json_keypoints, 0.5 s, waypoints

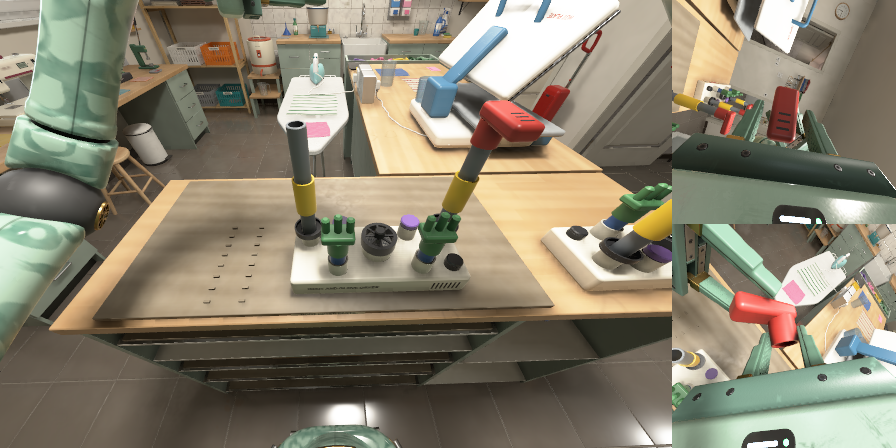R 579 -49 458, 75 27 -61, 66 -43 62, 36. L 584 10 454, 32 -95 -7, 16 -2 99, 55. Base. Camera 165 -3 429, 69 -2 -72, -3 -100 0
{"right": {"points": [489.2, -82.3, 530.9, 560.2, -37.4, 440.7, 597.1, -61.5, 475.2]}, "left": {"points": [545.5, 123.2, 463.2, 589.7, 9.0, 491.4, 577.8, 10.7, 417.5]}, "base": [0.0, 0.0, 0.000]}

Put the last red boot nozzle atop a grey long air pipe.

{"right": {"points": [488.9, -82.4, 531.1, 561.8, -38.6, 442.8, 594.9, -60.2, 473.6]}, "left": {"points": [549.8, 106.3, 461.9, 594.3, -7.8, 490.5, 582.7, -6.2, 416.5]}, "base": [-0.1, 0.1, 0.000]}
